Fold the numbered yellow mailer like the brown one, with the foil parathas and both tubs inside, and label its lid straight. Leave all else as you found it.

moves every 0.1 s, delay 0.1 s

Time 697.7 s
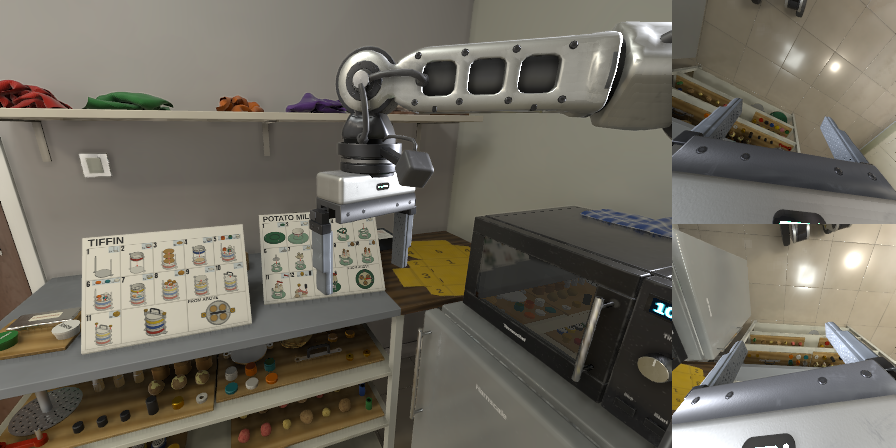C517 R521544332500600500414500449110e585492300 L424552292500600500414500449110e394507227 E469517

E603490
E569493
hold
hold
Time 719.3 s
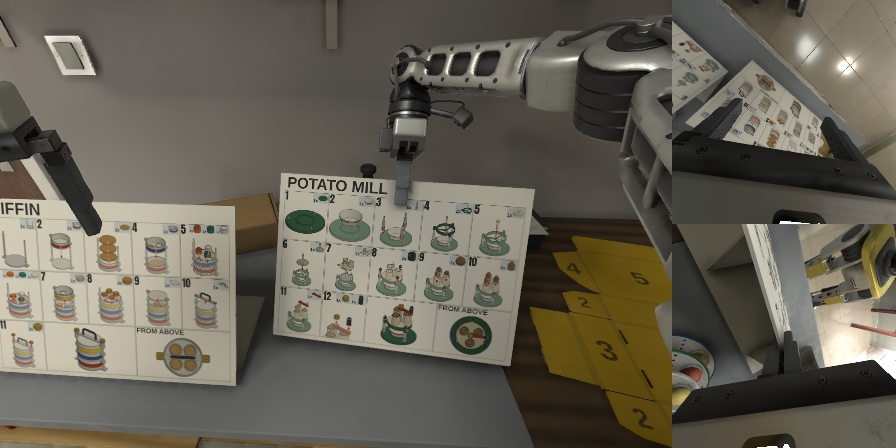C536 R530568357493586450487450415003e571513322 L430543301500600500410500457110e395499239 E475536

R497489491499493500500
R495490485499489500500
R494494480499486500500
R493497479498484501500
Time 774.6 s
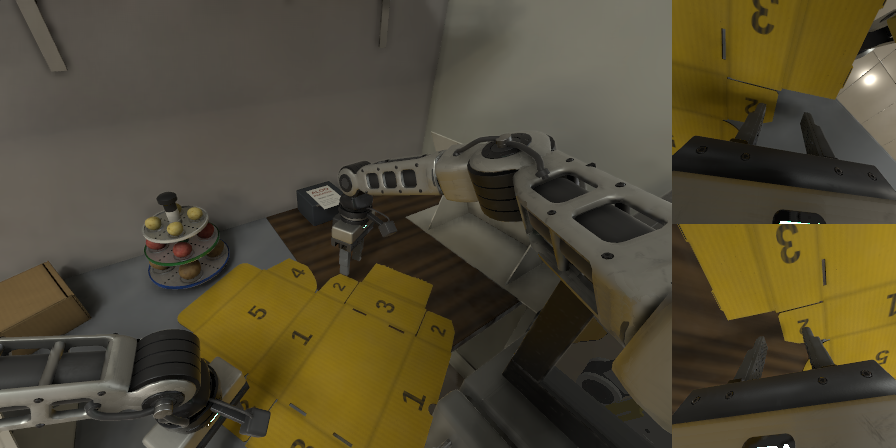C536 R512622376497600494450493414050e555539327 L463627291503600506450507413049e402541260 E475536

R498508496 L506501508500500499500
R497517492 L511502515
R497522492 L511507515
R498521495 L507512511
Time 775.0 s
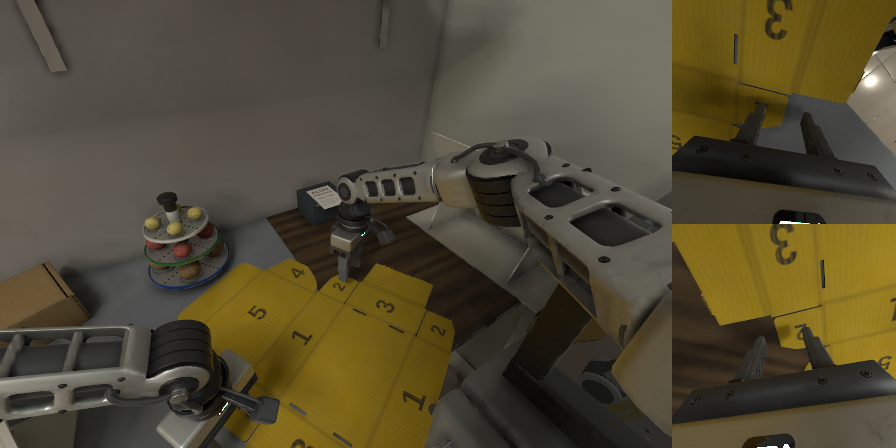C536 R511627374497600494450493414050e555541327 L465628295504600506450507413049e404542262 E475536

R498517496 L504513506
R498511498 L502510503
R499505499 L500505502
hold
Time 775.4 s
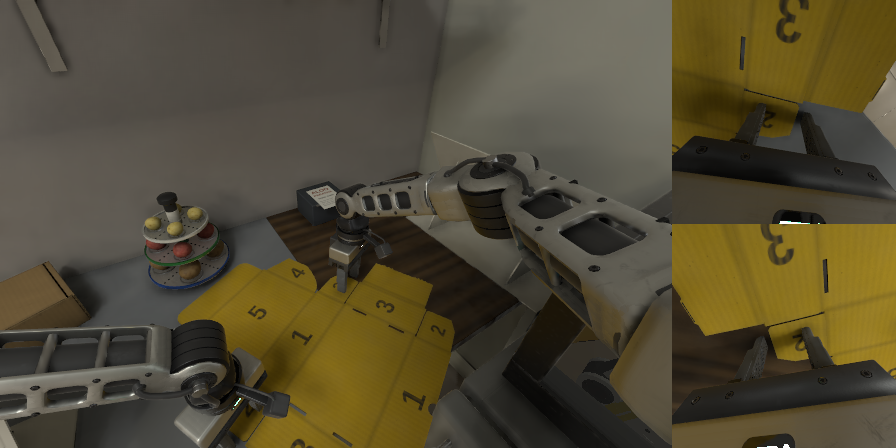C536 R510632373497600494450493414050e553545327 L467632298504600506450507413050e408545264 E475536

hold
R498502497 L501503504
R496502494 L503502506
R495501492 L504502509
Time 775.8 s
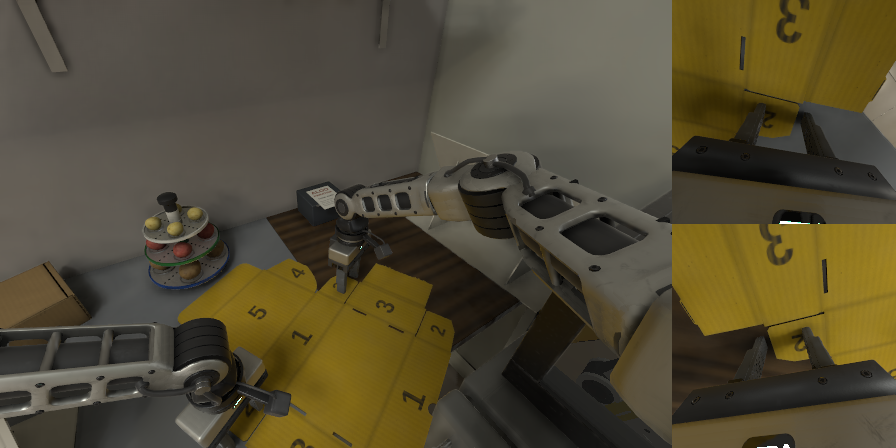C536 R510632372497600495450494414050e553545326 L467632298503600505450505413051e408545265 E475536

R494501492 L504501509
R493499494 L499500505
R489498491 L493499500
R483498482 L488498490
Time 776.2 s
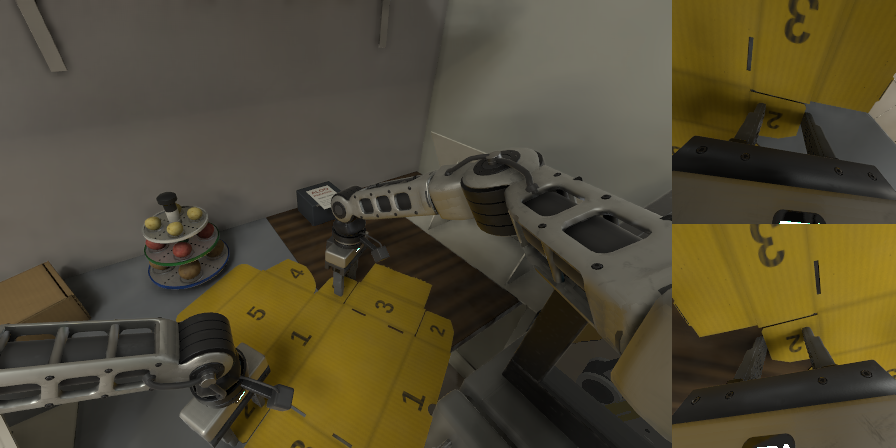C536 R508632370497600495450495414051e554544326 L467632299503600504450505413050e409545265 E475536

R480499473e499492501 L486498480
R480500468e499491501 L486498476
R479500469498499501500e495491501 L486499476501499499500
R476501472498498501500e491496500 L484499478e482494484
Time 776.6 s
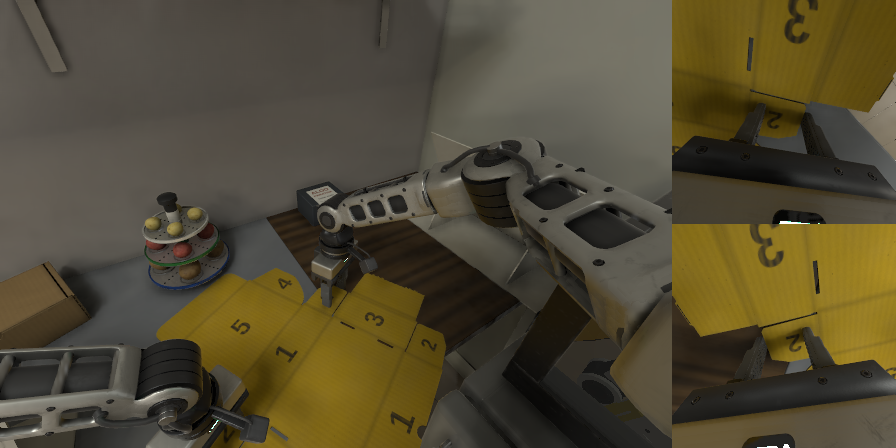C536 R501632361497600496450495414051e553541327 L461632290503600505450506413051e402544260 E475536

R473500475 L482498481502498499500
R472499476498498501500 L481498482
R473499478 L482498483501498499500
R482500484 L490498491
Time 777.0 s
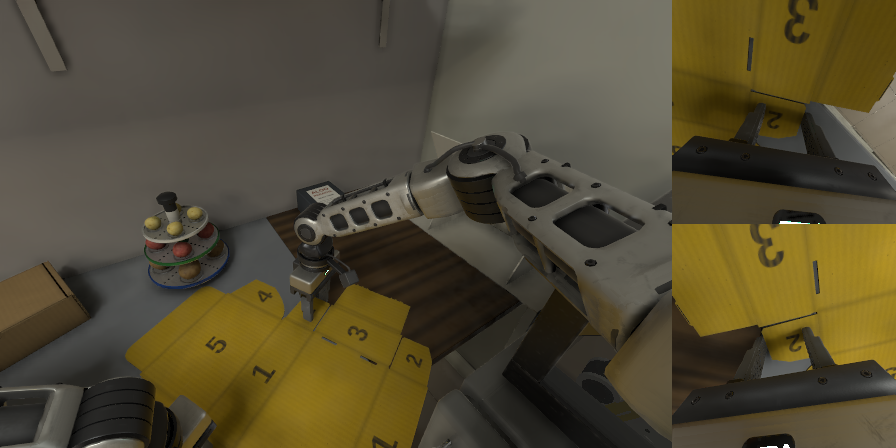C536 R491632352497600495452494413051e549539327 L453632280503600505453506412051e395542252 E475536

R492500491499499501500
L501498503
hold
R497500495499500500500 L502498504501500500500
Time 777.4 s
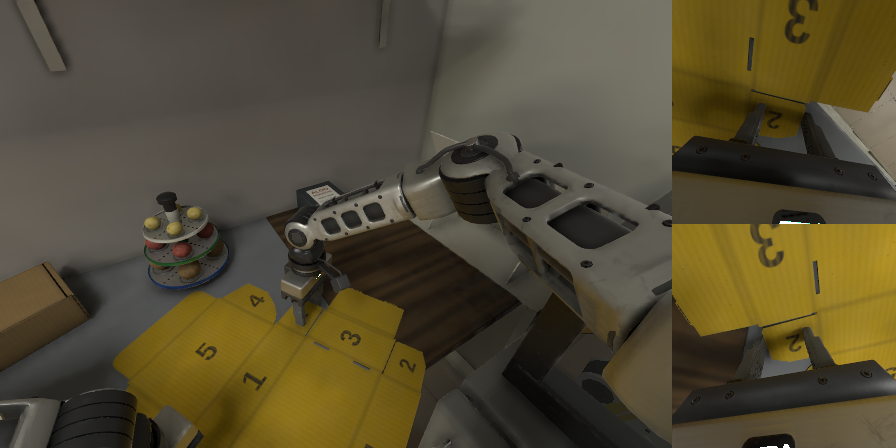C536 R489632350497600496453495412051e546539327 L451632278503600505454506412051e392541248 E475536

R496498493504500498500 L504497507496500503500
R494495490509499495500 L506494511491500505500
R493491489511499494500e489490500 L507489513489500506500
R493489487512499493500e491492499 L507486514489500506500
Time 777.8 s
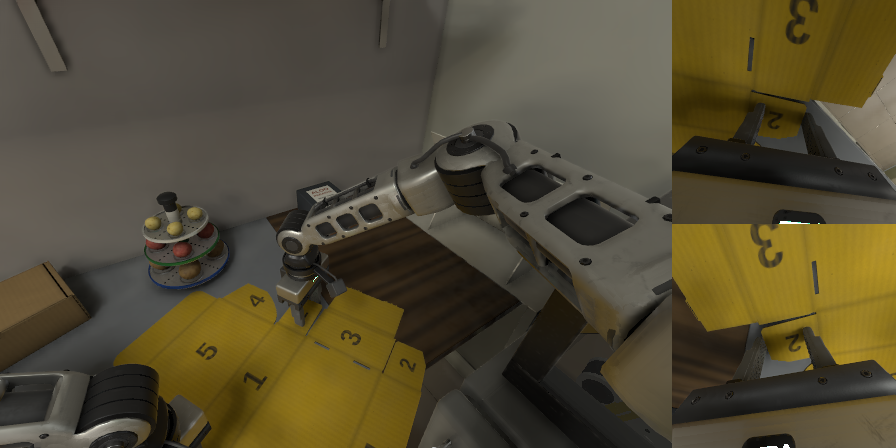C536 R489630350503600507453508412053e545536327 L451631278497600492454492412053e395540253 E475536

R492489486512499493500e488494499 L507485514488500506507
R492490486511500493500e484494498 L507486514489500506500
R493493487510500494500e483495497 L506489514490500506500
R494495490508500496512e488500498 L505492511494500504511
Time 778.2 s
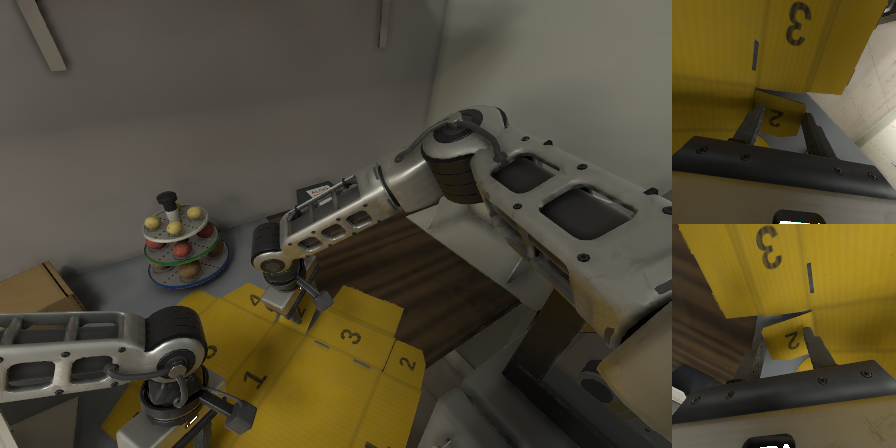C536 R487624348515595529455532417052e540532326 L452624281486594470456467416052e405539263 E475536

R499504499497499501500 L500502502504501499500
R505510510487500506522 L494510490513501494514
R507514511483500509500 L494515489518500491500
R503517505482500510500 L498516494518500490500
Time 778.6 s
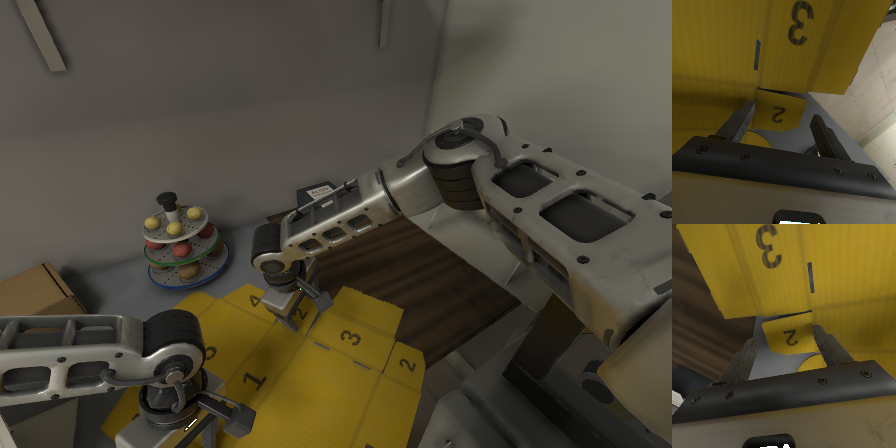C536 R488626349512597522455525415078e540534326 L452626279488597478455475414078e405538262 E475536

R501514501482500510500 L500513499517500490500
R500509500483500510486 L500509501517500491486
R499503498483500509500 L501503502517500491500
R499498497483500509484 L502498503517500491483
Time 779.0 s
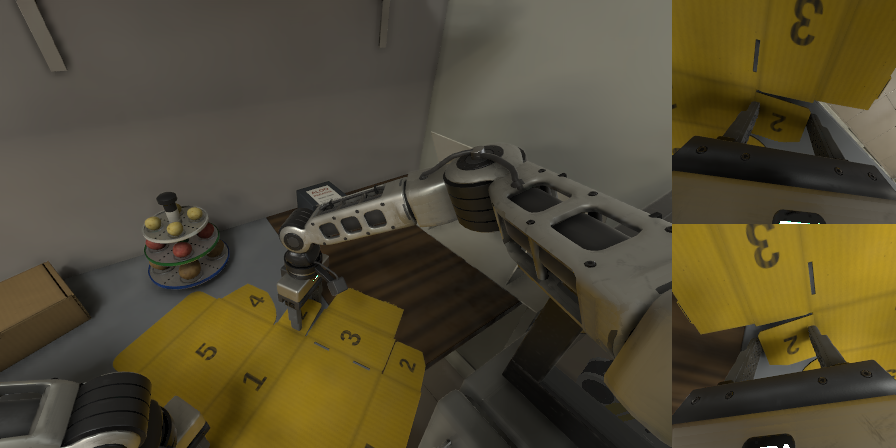C536 R488631349498600496453495412064e548542326 L452631279503600504454505412064e394540252 E475536

R498492496483499509500 L502492503517500491500
R496487492483499509500 L504485508518500491500
R494480489484500508500 L505478511516500492500e487497476
R492475485487500507491 L507473515514500493491e492494484
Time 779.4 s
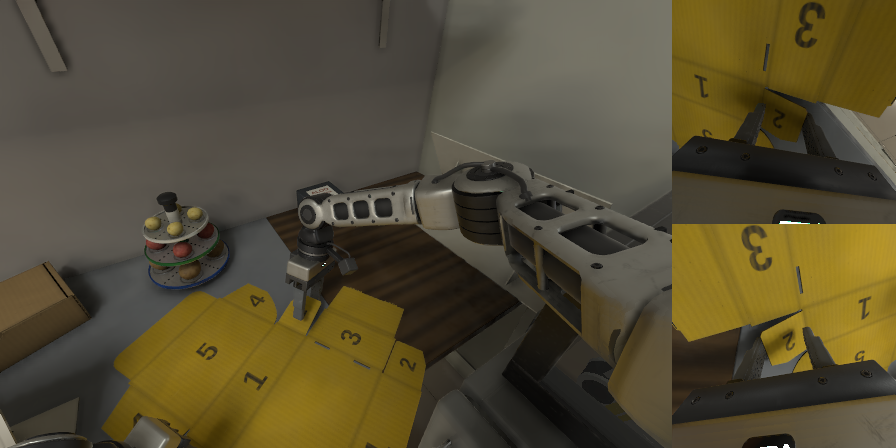C536 R488626348485595472455468416051e551547326 L452627280515595528456532416051e386542239 E475536

R491477482492499504500 L508475518508500496500
R490483480497499501491 L509482520503500498492
R489487480 L510487521
R489490479500500500494e500491502 L510491521500500500493
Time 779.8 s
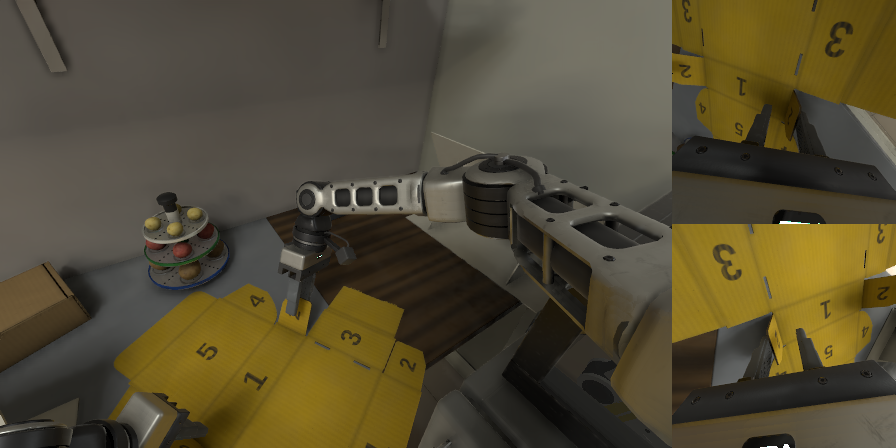C536 R484617341480591463458458420034e553545326 L456617287520591537458542420034e385539236 E475536

R488496478e499493501 L511496523
R488502477 L512502524
R488509478 L512509523
R489515479 L511514520
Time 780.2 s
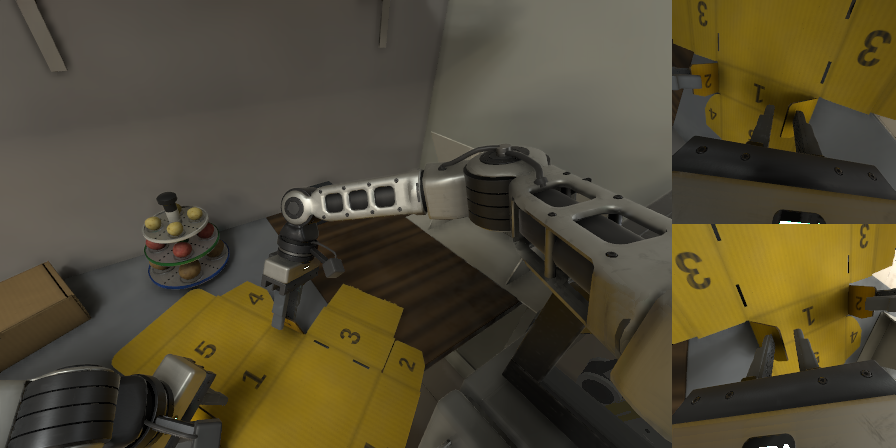C536 R479616332480591463457458420028e553542326 L461616297520591537458542419028e390538245 E475536

R491520484 L508519516501500500500
R494522488 L506522511
R497521494 L503521506e508512507
R499517497 L501517503
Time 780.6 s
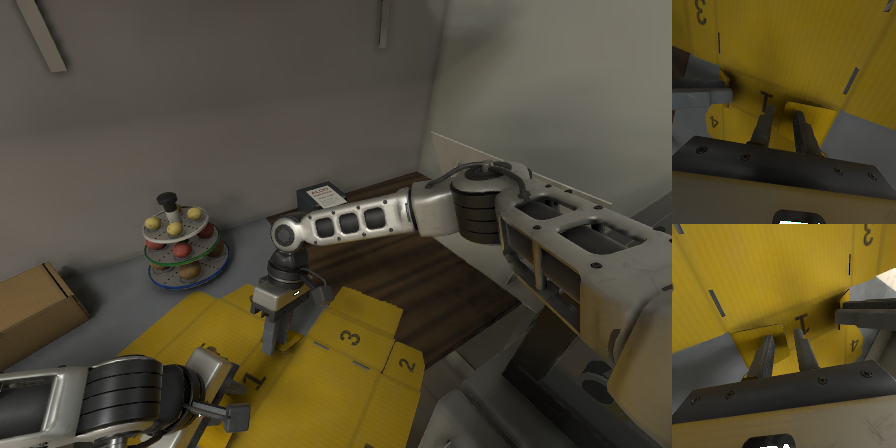C536 R475625325480591463458458420028e550547326 L464625303520591537458542420027e395544252 E475536

R500510500 L500510501
R500504500
R501497501500499500500 L499498498498500502500
R501493503501497500500 L498493497496500503500
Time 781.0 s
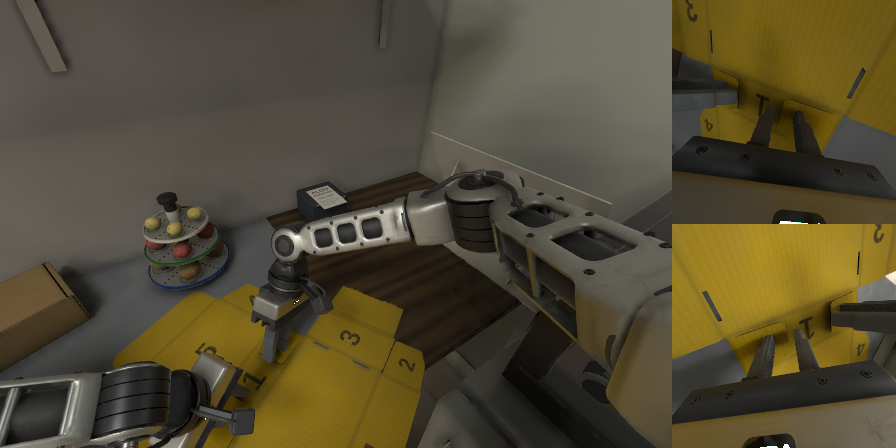C536 R475628325480591463458458420028e549549325 L464628304520591537458542420027e396546253 E475536

R502488505503491501500e499490502 L498487495496500504500
R503485505504485502500e498489502 L498484494496499504500
R502484505505483502500e497488502 L498484494496499503500
R502485505505483501500 L498484495496500503500
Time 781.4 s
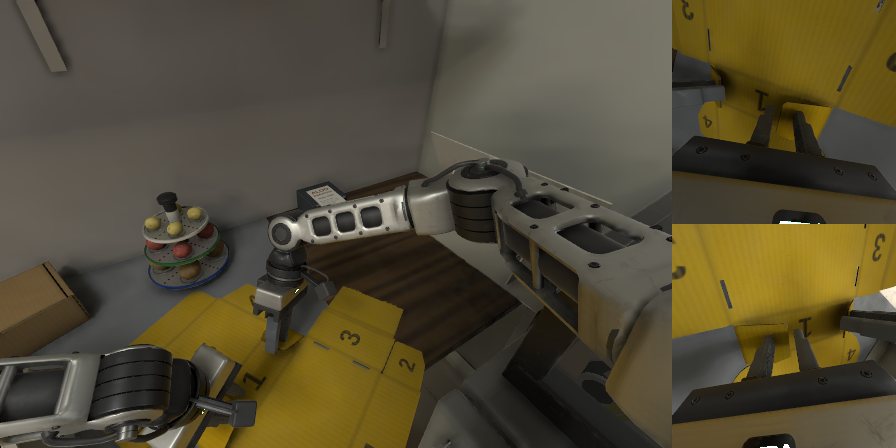C536 R476623327485592464472461412028e549546326 L463622301514594532457535417027e397541255 E475536

R503485505505483501500 L499483494496500504500
R504485505505482502510 L501483494496500504500
R504485506505482502500 L504485493496500504500
R504486506505483501523 L507487493496500504500
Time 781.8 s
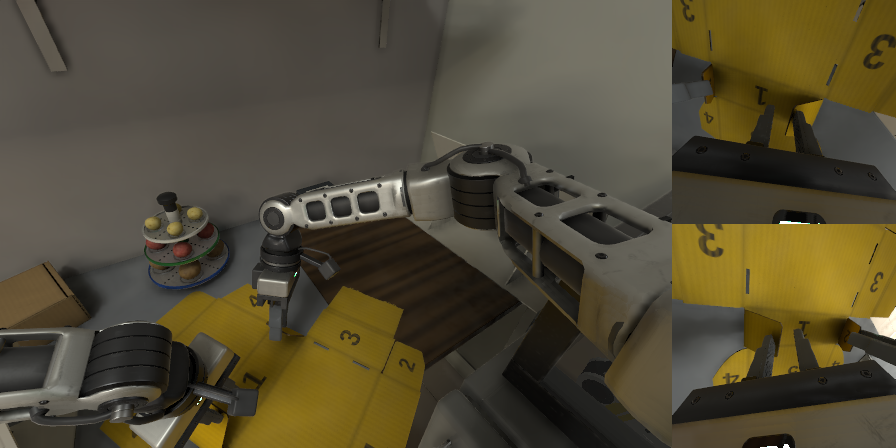C536 R478616329491594468497468405038e548542326 L463615299509596526455527415027e398535256 E475536

R505486506506483501500 L510488493496499503500
R506486505505483502513 L512490493497499503500
R507487506505483502500e504488501 L514493494497500504500
R507489507505484501500 L515495496496500504500
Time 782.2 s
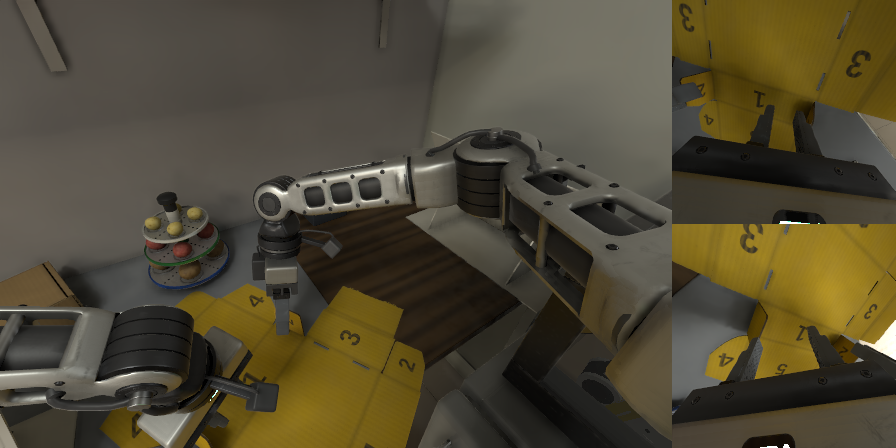C536 R480610331496597474523476406064e549538327 L468610295504598521454520413027e402531260 E475536

R504493505503490500500 L510497498
R501497502501497500500
hold
R500500500
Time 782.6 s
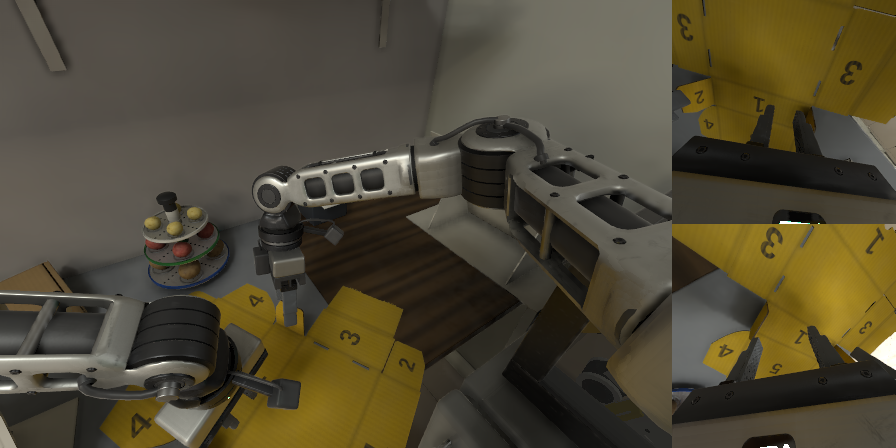C536 R481607333499598478534480408064e549535327 L471609294501598518454516413027e406530264 E475536

R501500501500499500513 L501501500
R503497505502493501500 L507503500498500502500
R504494510504486501513 L513505501497500503500
R504495514505483502500 L515507503496500503500
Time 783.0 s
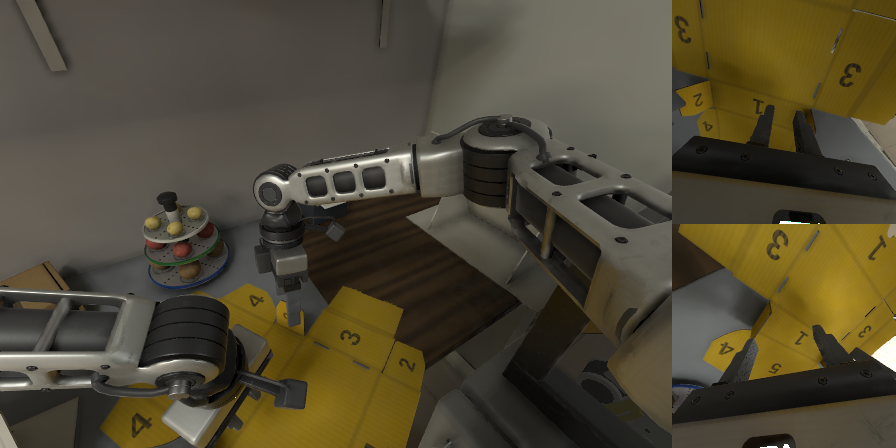C536 R482606335499598480541482411089e550534327 L473610294499599516454514412027e408530265 E475536

R502499515505483502510 L513510504496500504504
R501504514505483501500 L511513505496500504500
R500509511506483501500 L509514505496499504517
R499513507506483502500e497501500 L506515505496499503500
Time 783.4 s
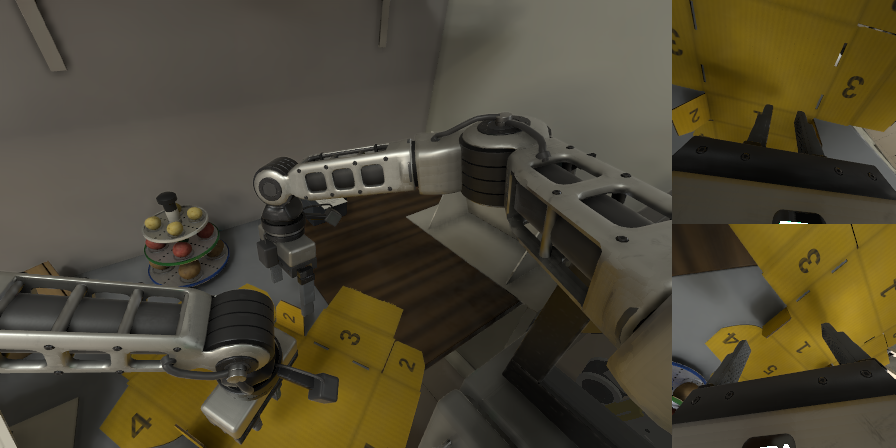C536 R483607341502599487563489423100e549534327 L479615296494599510453506412045e417533271 E475536

R498515504505483502500 L505516505497500503517
R497515501505483502500 L504516505498500502500
R498516498505483501500 L503516505499500501517
R498516497505485501500 L503516505
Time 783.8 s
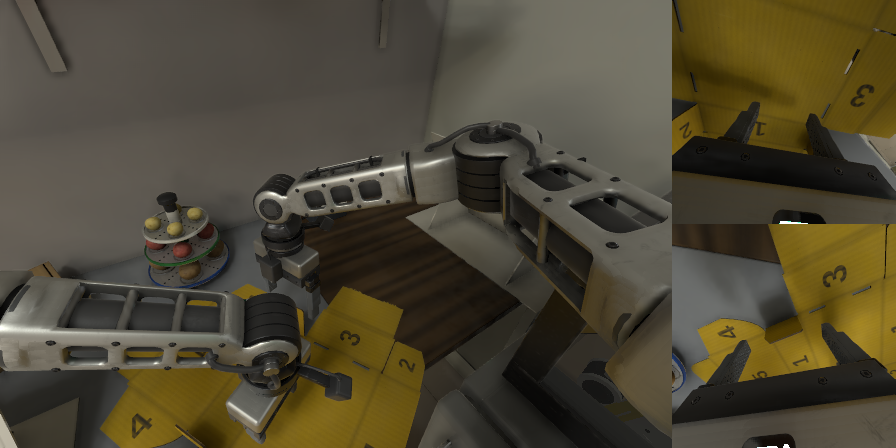C536 R482613342501600496581497442100e548536327 L481622298490599506454500411079e423538274 E475536

R498515497504489501500 L503516505500500500517
R498512498502494501500 L502513504
R498509499 L501510503
R499505500
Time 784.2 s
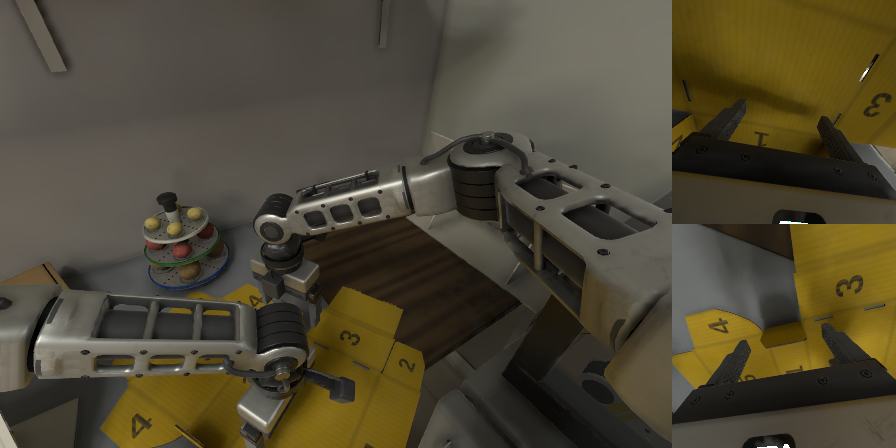C536 R481619341500600500589500454100e548539327 L482628300490599505454500411100e426542274 E475536

R500502500
hold
hold
R501503500 L500506500
R501506499 L500512500
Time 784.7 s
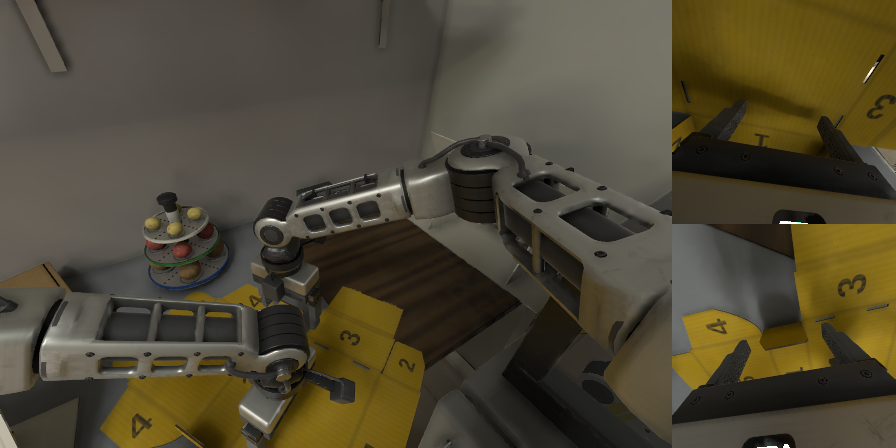C536 R481620341500600500589500453100e547540327 L482629301490599506454500411100e427543274 E475536

R501508499 L500516499
R501508499 L500516500
R506506496 L500516500
R512503495
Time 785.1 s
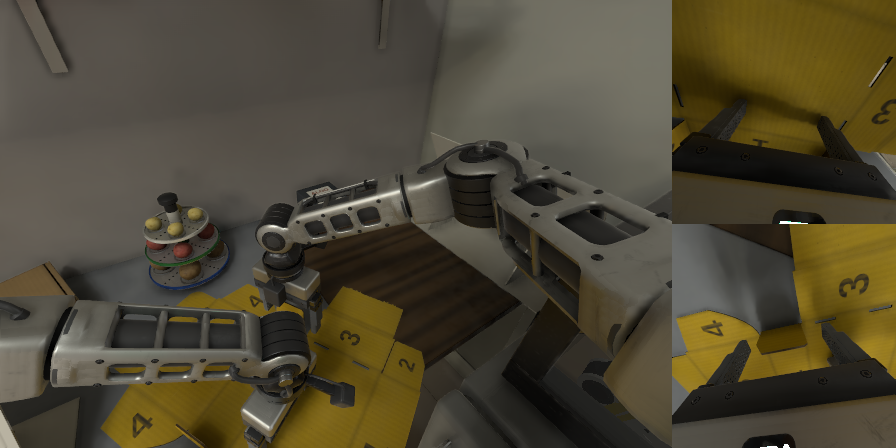C536 R482623341500600501588500453100e547541327 L482632301490599506454500411100e427546275 E475536

R514499495
R514495494e515493501
R515493493e514490501
R517491493 Le503506500
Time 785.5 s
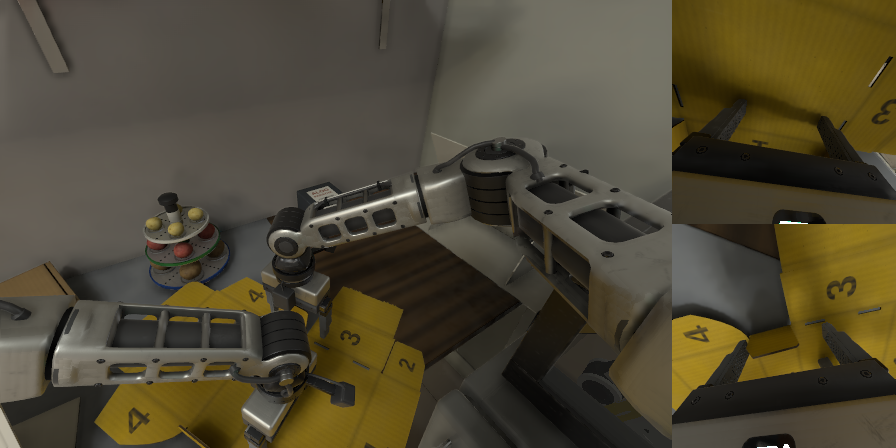C536 R486622338498600502589502454101e553540327 L482632301490599505454500411100e428546275 E475536

R520492491
R522493490
R523496490
R523498490
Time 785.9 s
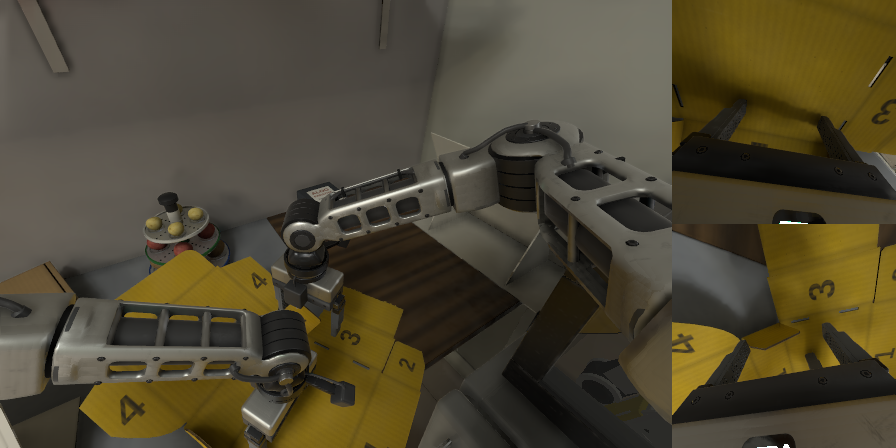C536 R492616336497600502588504454101e560535327 L482632301490599505454500411100e428545275 E475536

R523500489
R524503489
R524505489
R522507490
